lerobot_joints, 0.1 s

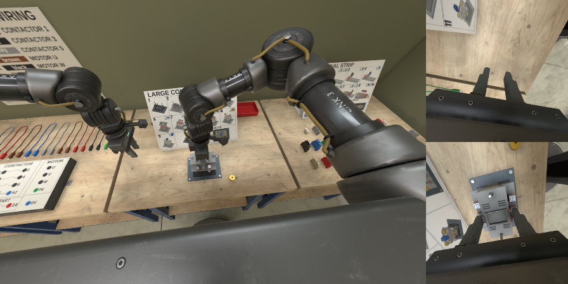R joints 97 -2 -111 105 -68 2 -74, 424 -1 111, 0 0 -100, -100 0 0, 59. L joints 106 38 -117 118 -69 3 -103, 461 271 153, 0 0 -100, -100 0 0, 30. Torso joints 822. Base. Head -7 55. Camera 122 -8 647, 57 -7 -82, -12 -99 0
{"right_j1.pos": 97.1, "right_j2.pos": -2.1, "right_j3.pos": -110.5, "right_j4.pos": 104.5, "right_j5.pos": -68.5, "right_j6.pos": 1.6, "right_j7.pos": -74.3, "right_grip.pos": 54, "left_j1.pos": 106.1, "left_j2.pos": 38.4, "left_j3.pos": -117.5, "left_j4.pos": 118.4, "left_j5.pos": -69.0, "left_j6.pos": 3.1, "left_j7.pos": -102.6, "left_grip.pos": 28, "t1.pos": 821.7, "forward.pos": 0.0, "left.pos": 0.0, "turn_left.pos": 0.0, "pan.pos": -6.9, "tilt.pos": 54.9}

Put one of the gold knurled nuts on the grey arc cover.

{"right_j1.pos": 101.0, "right_j2.pos": 0.1, "right_j3.pos": -108.2, "right_j4.pos": 109.7, "right_j5.pos": -69.6, "right_j6.pos": 4.1, "right_j7.pos": -76.5, "right_grip.pos": 54, "left_j1.pos": 106.1, "left_j2.pos": 38.4, "left_j3.pos": -117.5, "left_j4.pos": 118.4, "left_j5.pos": -69.0, "left_j6.pos": 3.1, "left_j7.pos": -102.5, "left_grip.pos": 28, "t1.pos": 821.8, "forward.pos": 0.0, "left.pos": 0.0, "turn_left.pos": 0.0, "pan.pos": -6.9, "tilt.pos": 54.9}
